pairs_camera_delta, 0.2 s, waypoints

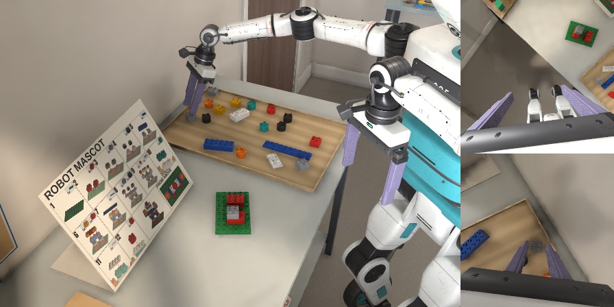R -137 -164 1707, -29 83 48, -43 -56 70, 44. L 299 56 1085, 0 78 63, -42 -57 71, 128. Base. Camera 1001, 0 -78 -63

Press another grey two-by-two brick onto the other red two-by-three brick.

R: position x=+0 y=+2 z=+1 rotation rx=+0.2 ry=-0.1 rz=+0.0 | L: position x=+0 y=+0 z=+0 | base forward=+0 left=+0 turn_left=+0.0
